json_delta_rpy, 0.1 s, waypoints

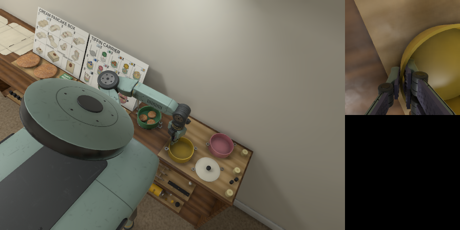R 542 -99 42, 0 0 -100, -33 -94 0, 6. Base. Camera -34 -275 1037, 57 21 -79, 52 -84 15

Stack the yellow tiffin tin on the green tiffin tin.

{"arm": {"position": {"x": 0.2, "y": 0.7, "z": 40.9}, "rotation": {"roll": -0.1, "pitch": 0.1, "yaw": 0.3}, "grip": 0.00}, "base": {"forward": 0.5, "left": 0.0, "turn_left": 0.0}}
